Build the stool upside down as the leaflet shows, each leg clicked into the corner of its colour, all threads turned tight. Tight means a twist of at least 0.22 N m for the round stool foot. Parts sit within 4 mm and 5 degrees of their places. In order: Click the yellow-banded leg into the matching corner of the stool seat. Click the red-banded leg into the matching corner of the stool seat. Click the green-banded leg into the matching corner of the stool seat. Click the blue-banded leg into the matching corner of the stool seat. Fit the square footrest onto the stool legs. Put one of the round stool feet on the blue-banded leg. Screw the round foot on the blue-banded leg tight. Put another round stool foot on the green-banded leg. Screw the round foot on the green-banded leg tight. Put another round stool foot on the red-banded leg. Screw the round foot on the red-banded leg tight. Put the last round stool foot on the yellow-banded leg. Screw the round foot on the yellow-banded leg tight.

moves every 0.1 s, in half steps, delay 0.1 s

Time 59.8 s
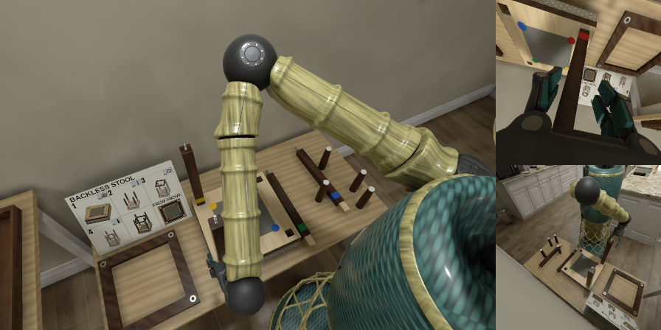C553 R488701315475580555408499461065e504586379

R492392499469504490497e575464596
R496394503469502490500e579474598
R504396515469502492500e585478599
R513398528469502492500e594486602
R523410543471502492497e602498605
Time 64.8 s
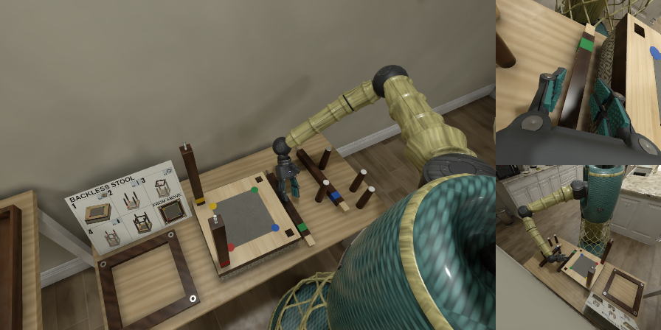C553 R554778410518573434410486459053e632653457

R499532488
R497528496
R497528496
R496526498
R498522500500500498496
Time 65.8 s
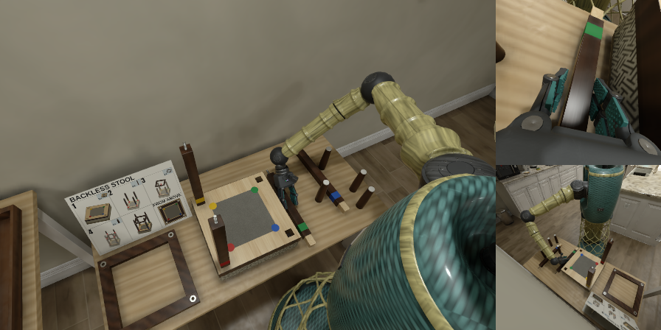C553 R555790408524573437409494459047e623660456

R508502501505500491500
R504500500
hold
hold
R500500500500500500460
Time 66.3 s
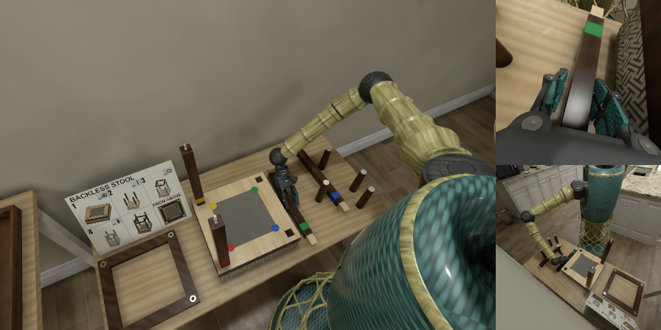C553 R556791409528574438409500459047e621660456

R500500500500500500460
R502500498500500500460
R502500498500500500490
R500500498500500500490
R500500498500500500490
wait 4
R500476500
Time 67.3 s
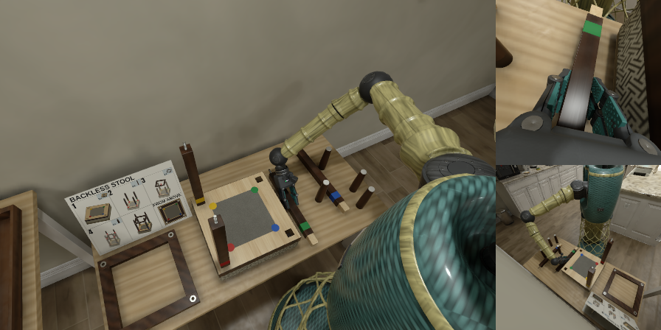C553 R556791409527574438409500459038e621660456

R500450500
R496432501504500500500e536468504
R496424501508500501500e538462505
R492418501515500506500e540450505
R485414504523500511500e546450502
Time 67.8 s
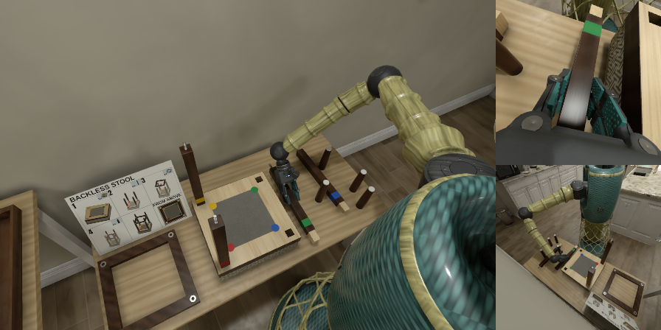C553 R556778409527576441409501459038e628653457

R483414504529500512500
R483414504533500512500
R481416504533498512500
R482416502533498512500
R484416502533500512500
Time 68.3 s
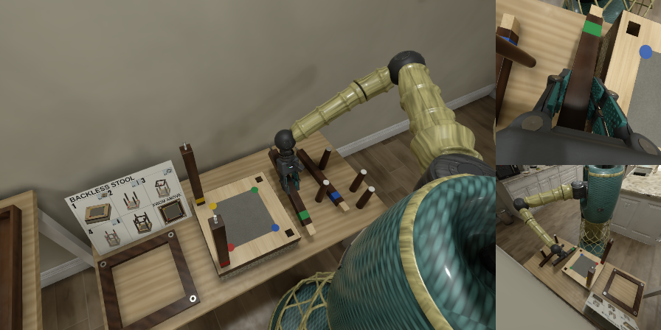C553 R552756410517592466409501459038e641639457

R481416504533500514500
R481416504533498514500
R481418506533498512500e517482496
R481422508533500512500e513486496
R478424511533500514500e504486499
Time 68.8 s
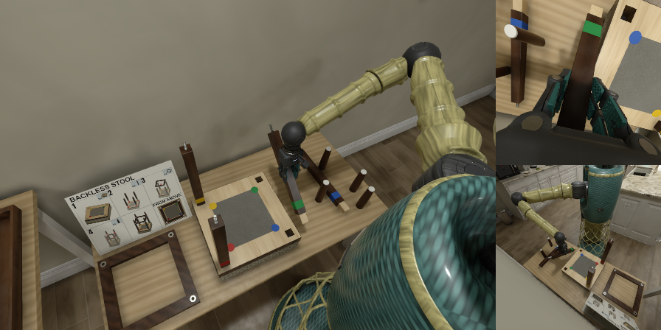C553 R547736412505600494409502458038e648632456

R473428519534500516500
R471434523532502516500
R469440526533502514500
R464446530532500516500
R460458527532500516500
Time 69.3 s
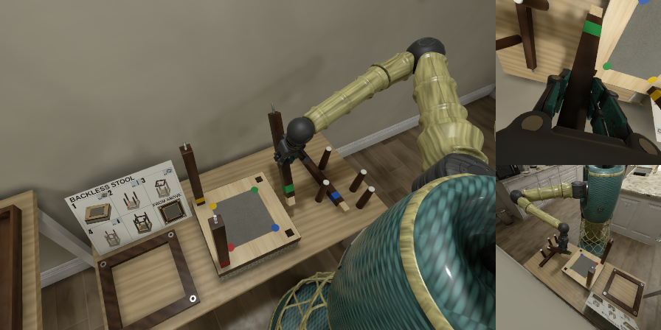C553 R540715418490595528408502460038e648628456

R459468525534500516500
R453482518535498514500e444504511
R448496514533498514500e434514512
R449508508529498514500e428512511
R453514502525498511500e428512509
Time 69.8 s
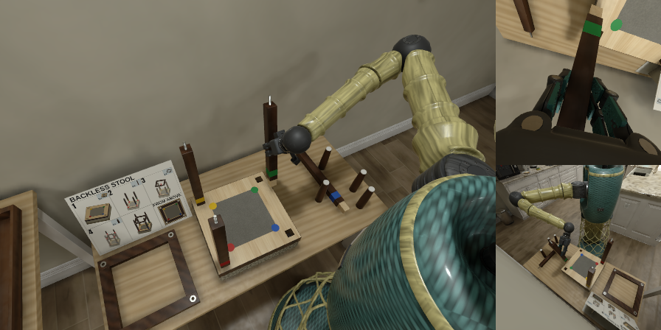C553 R528708424476579556408501460038e636628459

R464512500519498506500
R476512497514498504500
R488504499508498503500
hold
hold
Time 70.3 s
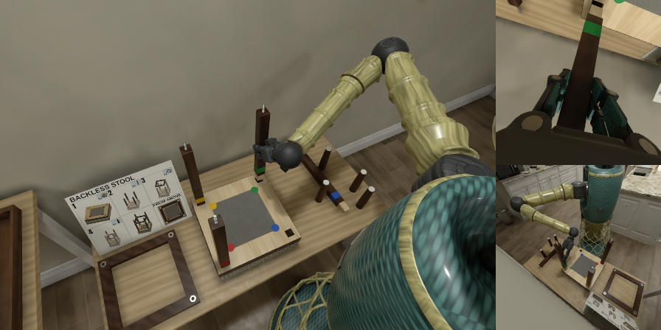C553 R519711425470568567409501458038e622630460

R502506496
R504514497
R502516496500500502500
R500512498
R500510498
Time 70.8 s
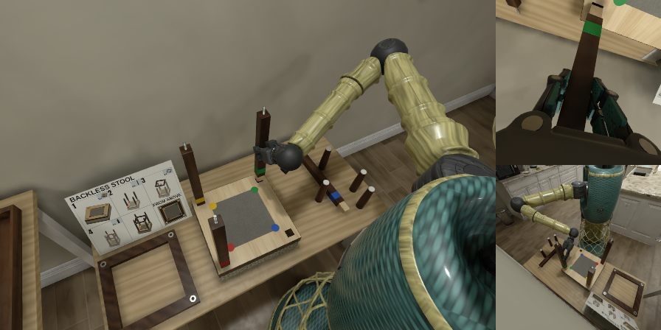C553 R520714424469568567409500458038e622631460

R500510498
hold
hold
hold
hold
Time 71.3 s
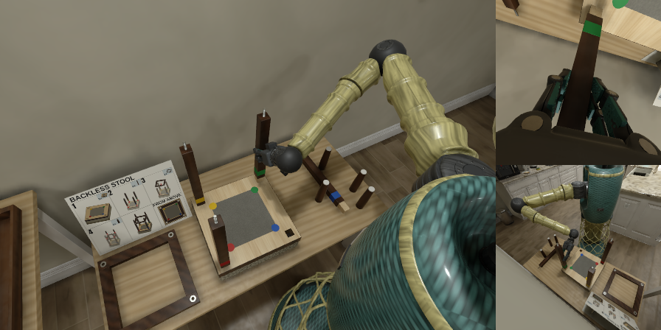C553 R520717424469568567409500458038e621632460

hold
hold
R499496496
hold
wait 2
R500512498
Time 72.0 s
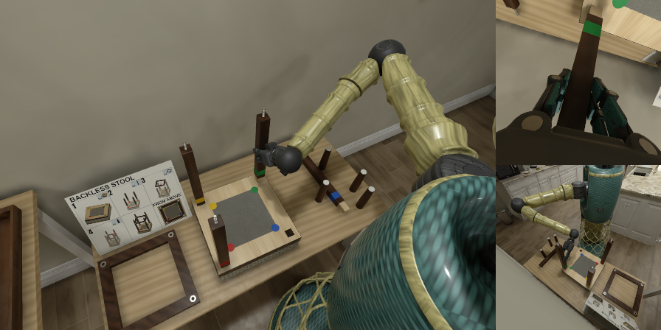C553 R520716424470567567409501458038e620632460

R500524498
R500530498
R500530498
R500526498e494516499
R500520498e500516500
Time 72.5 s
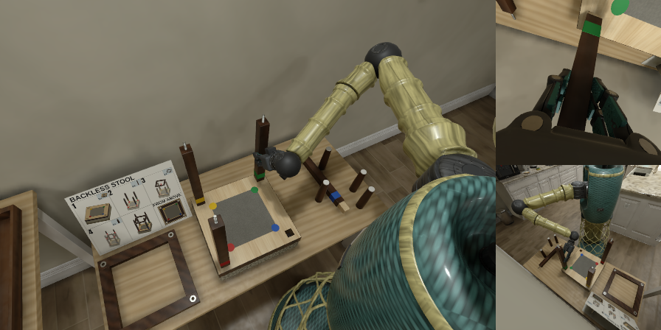C553 R520724424469568567409500458038e618634460

R502516498
R500514498
R500514498
R500518500
hold
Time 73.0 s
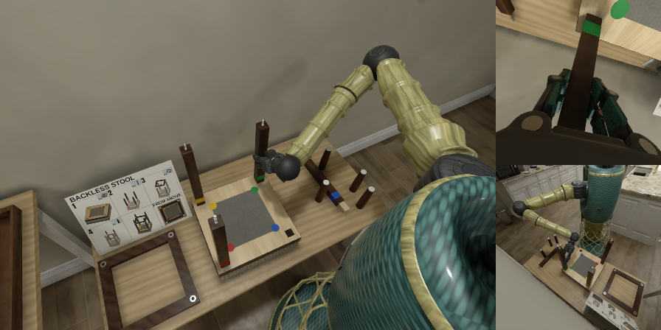C553 R520726424469567568409500459038e617637460

R500516498
hold
hold
R500506498
R500496498
R498494498
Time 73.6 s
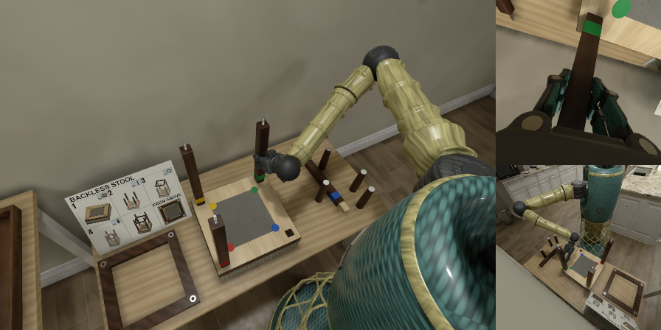C553 R520727424469566568409500459038e617637460

hold
hold
R500496498500500500500
hold
hold
hold
R500498498
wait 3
R500498498500500500530
hold
hold
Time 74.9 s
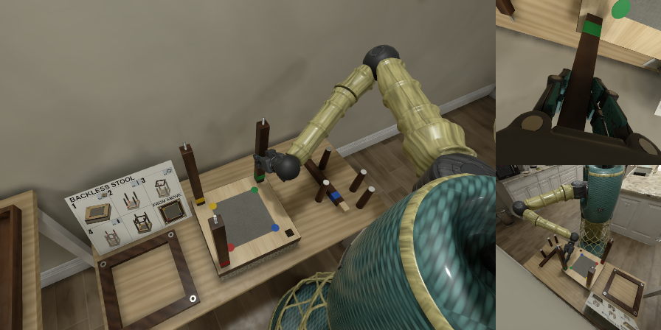C553 R520727424469567568409500459038e618637460

hold
hold
R500500500
R500498496
R509488477
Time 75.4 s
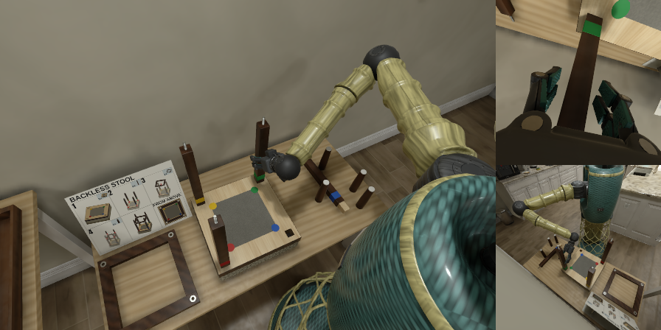C553 R520726424469567568409500459068e618637460

R517480458498500498500
R528480451
R541490461499500496496
R555518493493500489500e545508497
R568542522490500485493
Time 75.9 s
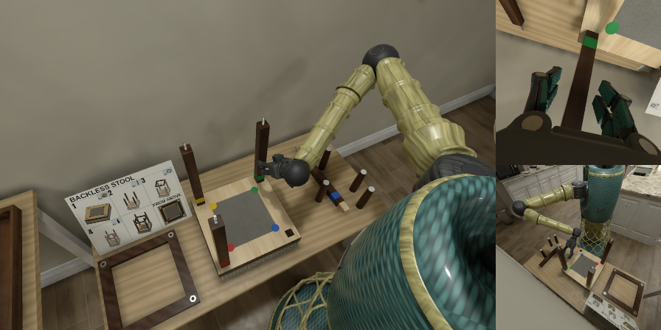C553 R528723415471569566409502458064e617636460

R576556542488502482500
R575558545486502484497
R575556543486500486500
R582556540485500488497e608504477
R584556537485500490500e612504473
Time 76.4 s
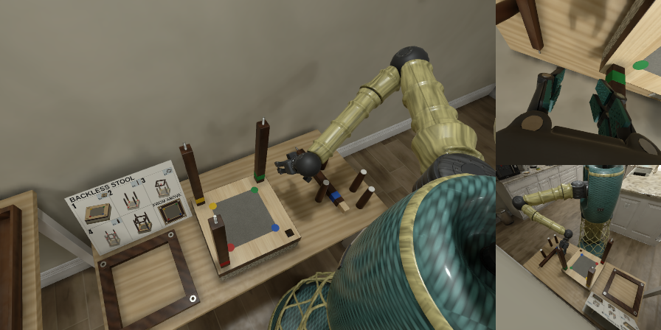C553 R548738426482580557410510458054e641636457

R586554535485500494497e609504465
R585552533484500496500e612500461
R585552531484500496500
R587552533486500496500
R586552535486498498500
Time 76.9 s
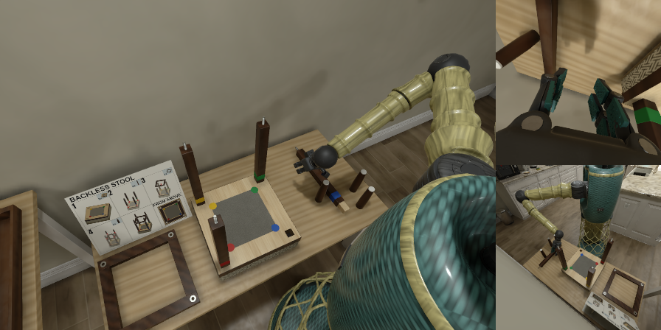C553 R571753435487588545410509457050e670637448

R584552537484498500500
R580550534486500500497
R571544531488500501500
R559536525490498501500
R546526520492498501500
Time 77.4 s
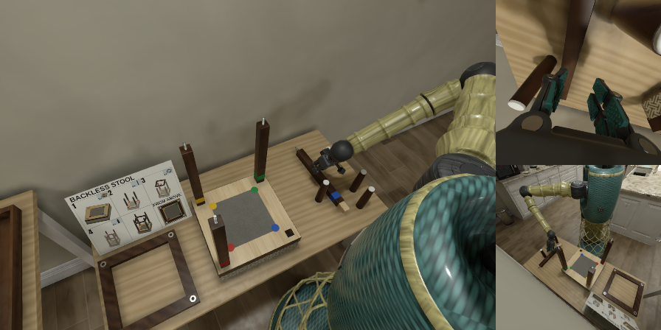C553 R593767444486593533411503455047e692637436

R531518514494500501500
hold
R504502502
hold
hold
